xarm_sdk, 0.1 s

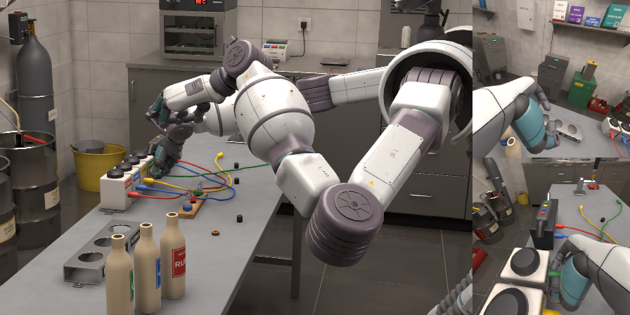R 1004 -96 842, 45 26 -86, 11 -96 -24, 1, tips 16 42 131, 27 71 136, 9 56 79. L 598 415 1182, 47 -43 -77, -67 -74 1, 14, tips 24 -34 133, 26 -82 135, 9 -55 92. Base. Camera -270 1814 1586, 43 -86 -28, -89 -46 1
right.set_servo_cartesian([1003.8, -96.4, 841.9, -164.3, -27.3, -0.9])
right.set_gripper_position(6)
right.move_thumb(15.9, 42.1, 131.1)
right.move_index(27.0, 71.0, 135.6)
right.move_middle(8.7, 55.6, 78.8)
left.set_servo_cartesian([597.8, 415.1, 1182.0, 179.6, -39.7, -41.9])
left.set_gripper_position(99)
left.move_thumb(24.2, -34.2, 133.5)
left.move_index(25.7, -82.3, 135.2)
left.move_middle(8.8, -54.6, 92.4)
base.move(0.0, 0.0, 0.0)

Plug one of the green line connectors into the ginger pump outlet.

right.set_servo_cartesian([1016.8, -91.3, 840.8, -164.4, -27.0, 0.0])
right.set_gripper_position(0)
right.move_thumb(28.0, 68.4, 117.8)
right.move_index(33.6, 43.7, 117.6)
right.move_middle(8.7, 55.5, 78.9)
left.set_servo_cartesian([597.6, 415.0, 1182.4, 179.6, -39.7, -41.9])
left.set_gripper_position(96)
left.move_thumb(24.2, -34.1, 133.6)
left.move_index(25.8, -82.7, 135.3)
left.move_middle(8.8, -54.6, 91.6)
base.move(0.1, 0.0, 0.0)
